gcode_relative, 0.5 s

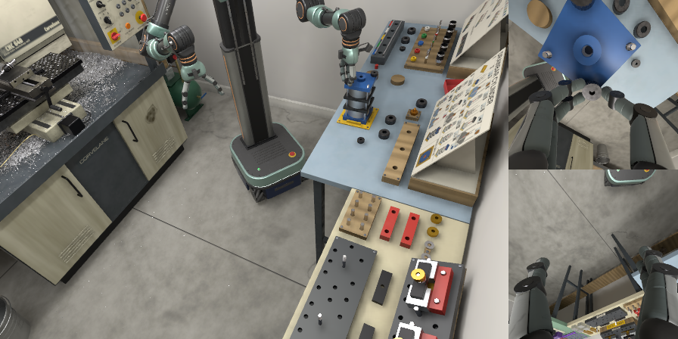R 438 -362 1097, 12 2 -99, 0 100 2, 126, tips 0 -75 146, 12 74 147, -12 74 147. L 605 176 1046, -1 0 -100, 96 -28 -1, 22, tips 0 20 146, 12 -19 147, -12 -19 147. Base. Camera 1553 -525 1866, -65 17 -74, 41 90 -15

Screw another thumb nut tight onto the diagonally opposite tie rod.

T2 G91 G1 X-0.4 Y-0.7 Z0.5 A-0.3 B-0.2 C-23.2 S2.7
T2 M100 (thumb) 0.0 -20.4 -8.7
T2 M100 (index) 0.0 14.7 -5.5
T2 M100 (middle) 0.0 15.4 -5.6
